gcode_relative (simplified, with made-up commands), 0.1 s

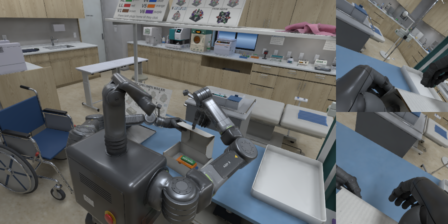R 549 -29 249, -15 15 -98, 98 -8 -16, 62, tips 15 5 123, 21 82 125, 4 82 125, -12 83 122, -27 85 109. L 560 45 191, -9 -96 -25, -100 8 4, 2, tips 14 -38 123, 22 -54 124, 5 -57 124, -13 -59 122, -28 -60 110. Base. Camera -323 -386 788, 75 48 -45, 55 -83 4

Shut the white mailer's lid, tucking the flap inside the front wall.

T1 G91 G1 X0.5 Y0.1 Z-5.2 A0.1 B1.9 C0.0 S67.5
T1 M100 (thumb) -0.2 1.3 1.0
T2 G91 G1 X0.0 Y0.0 Z0.0 A0.0 B0.0 C0.0 S0.4
